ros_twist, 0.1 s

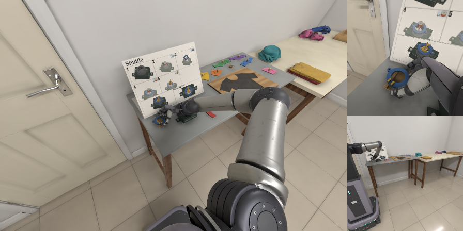R 532 -227 837, 4 68 -73, 100 -4 1, 43, tips 13 1 104, 13 77 105, 5 37 62, -8 34 56. Base. Camera 116 -44 1394, 55 -35 -76, -53 -85 0

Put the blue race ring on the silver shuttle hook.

twist: {linear: {x: -0.006, y: 0.017, z: 0.000}, angular: {x: 0.00, y: 0.00, z: 0.00}}
gripper: {position: 0.036}
thumb: {thumb_x: 0.000, thumb_y: 0.000, thumb_z: 0.000}
index: {index_x: 0.000, index_y: -0.011, index_z: 0.000}
middle: {middle_x: 0.000, middle_y: 0.000, middle_z: 0.000}
ring: {ring_x: 0.000, ring_y: 0.000, ring_z: 0.000}
cmd_vel: {linear: {x: 0.000, y: 0.000}, angular: {z: 0.00}}
